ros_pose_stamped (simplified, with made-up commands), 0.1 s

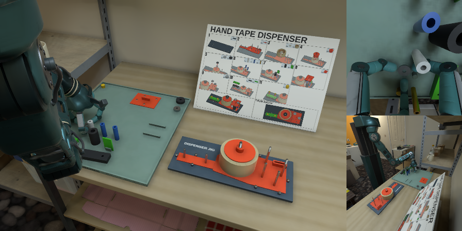R 449 237 5, 0 0 -100, -86 51 0, 36, tips 0 -27 136, 23 13 137, -23 13 137. Base. Camera -103 -281 614, 73 27 -63, 33 -94 -1
pose: {position: {x: 0.4491, y: 0.2366, z: 0.0052}, orientation: {x: -0.495, y: 0.869, z: 0.000, w: 0.001}}
gripper: {position: 0.0364}
thumb: {thumb_x: 0.0000, thumb_y: -0.0266, thumb_z: 0.1363}
index: {index_x: 0.0229, index_y: 0.0132, index_z: 0.1366}
middle: {middle_x: -0.0230, middle_y: 0.0133, middle_z: 0.1366}
base: {forward: 0.0000, left: 0.0000, turn_left: 0.000}

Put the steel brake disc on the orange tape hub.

pose: {position: {x: 0.4490, y: 0.2365, z: 0.0023}, orientation: {x: -0.495, y: 0.869, z: 0.000, w: 0.001}}
thumb: {thumb_x: 0.0000, thumb_y: -0.0264, thumb_z: 0.1370}
index: {index_x: 0.0220, index_y: 0.0130, index_z: 0.1367}
middle: {middle_x: -0.0229, middle_y: 0.0136, middle_z: 0.1365}
base: {forward: -0.0001, left: 0.0000, turn_left: 0.000}
